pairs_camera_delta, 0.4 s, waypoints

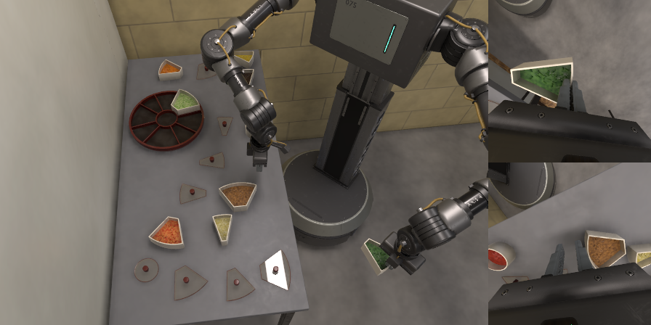R 54 9 1365, 0 55 84, -5 84 -55, 22. L 441 305 1157, 0 55 84, 65 64 -42, 3. Base. Camera 1257, 0 -54 -84

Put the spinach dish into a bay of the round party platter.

R: position x=-2 y=+4 z=+0 rotation rx=+0.2 ry=+0.1 rz=-0.1 | L: position x=-2 y=+4 z=+0 rotation rx=+0.3 ry=+0.1 rz=-0.1 grip=-2 | base forward=+81 left=+0 turn_left=-0.2
